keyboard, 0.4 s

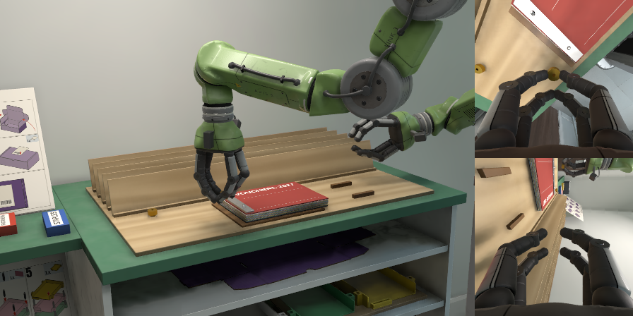R 284 326 1347, -96 21 -17, -20 -98 -9, 19, tips 18 -17 147, 18 17 147, -18 17 147, -18 -18 147. L -43 356 1077, 0 100 0, 90 0 -43, 14, tips 19 14 146, 18 -16 146, -18 -4 146, -18 6 146. Base. Camera 1257, -1 25 97, 100 3 0

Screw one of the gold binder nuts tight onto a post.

L> f6 w71 e1 x14
